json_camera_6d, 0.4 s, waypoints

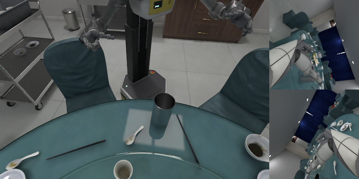R -143 -210 615, 76 38 -53, -64 58 -50, 73, tips 9 -10 133, 17 112 134, 6 47 81, -11 43 72. L 498 -330 681, -76 38 -53, -58 -75 31, 104, tips 9 10 133, 25 -112 135, 7 -113 135, -11 -113 131. Camera 1451, -1 -65 -76
{"right": {"position": [-0.143, -0.210, 0.615], "rotation": [-0.117, -0.720, -0.684, -0.644, 0.579, -0.500], "gripper": 0.073, "thumb": [0.009, -0.010, 0.133], "index": [0.017, 0.112, 0.134], "middle": [0.006, 0.047, 0.081], "ring": [-0.011, 0.043, 0.072]}, "left": {"position": [0.498, -0.330, 0.681], "rotation": [0.279, -0.544, -0.791, -0.584, -0.750, 0.310], "gripper": 0.104, "thumb": [0.009, 0.010, 0.133], "index": [0.025, -0.112, 0.135], "middle": [0.007, -0.113, 0.135], "ring": [-0.011, -0.113, 0.131]}}

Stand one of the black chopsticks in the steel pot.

{"right": {"position": [-0.130, -0.197, 0.630], "rotation": [-0.061, -0.572, -0.818, -0.572, 0.692, -0.441], "gripper": 0.052, "thumb": [0.011, 0.004, 0.134], "index": [0.016, 0.094, 0.135], "middle": [0.006, 0.047, 0.080], "ring": [-0.011, 0.043, 0.071]}, "left": {"position": [0.498, -0.330, 0.681], "rotation": [0.279, -0.545, -0.791, -0.584, -0.750, 0.311], "gripper": 0.104, "thumb": [0.009, 0.010, 0.133], "index": [0.025, -0.112, 0.135], "middle": [0.007, -0.113, 0.135], "ring": [-0.011, -0.113, 0.131]}}
